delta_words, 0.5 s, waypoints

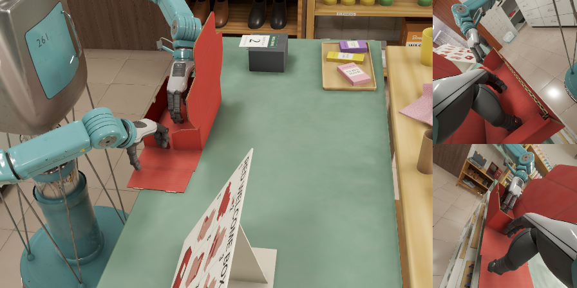R -226 799 991, 6 99 16, 58 -17 80, 73, tips 15 2 124, 21 91 125, 4 90 125. L -158 813 1194, 4 100 -2, 21 1 98, 72, tips 15 -3 124, 21 -89 125, 4 -91 125. Base. Camera 1690, -5 62 78, 100 7 0

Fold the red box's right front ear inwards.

R left 15 down 3 away 72 tipnear 5 tipleft 13 close 1t500501500i500500500m500500500 L down 16 away 2 tipaway 2 open 3t500499500i499492499m500499501 B500500500
